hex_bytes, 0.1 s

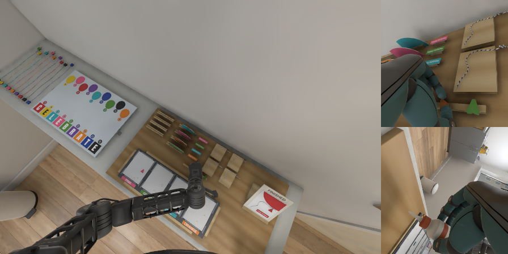R 224 752 -284, -54 33 78, -77 19 -61, 27, tips 14 25 125, 24 67 126, 6 68 125, -11 43 55. L 36 856 73, 0 100 1, 2 1 -100, 8, tips 18 -28 107, 18 -57 109, 6 -44 70, -10 -41 62. Base. Head 3 69. Camera 874, 0 93 36, 100 0 0

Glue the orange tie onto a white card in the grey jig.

800800800800800800DF980080080080080080080080080080080080080281F7C680080181DF33800800800800800800800800800800800800800800800800800
